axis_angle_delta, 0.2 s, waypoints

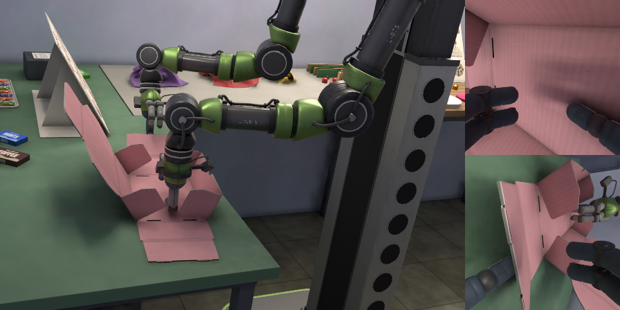R 459 -228 68, 12 88 -47, 7 46 88, 46, tips 0 -32 130, 12 30 130, -12 30 130. L 490 7 23, -8 -60 -79, 12 79 -61, 45, tips 0 32 129, 12 -31 130, -12 -30 131. Base. Camera 897 1184 650, -40 -83 -38, -92 38 13

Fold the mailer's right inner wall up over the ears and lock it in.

right position: 0.8 5.0 6.0; rotation: 0.98 -0.17 0.13 4.0; gripper: 4.4; thumb: 0.0 0.1 0.0; index: 0.0 0.0 0.0; middle: 0.0 0.0 0.0
left position: -0.4 -0.2 -1.1; rotation: -0.94 0.34 -0.05 1.5; gripper: 6.1; thumb: 0.0 1.9 0.5; index: 0.0 0.0 0.1; middle: 0.0 -0.1 0.0
base: 0.0 0.0 0.0
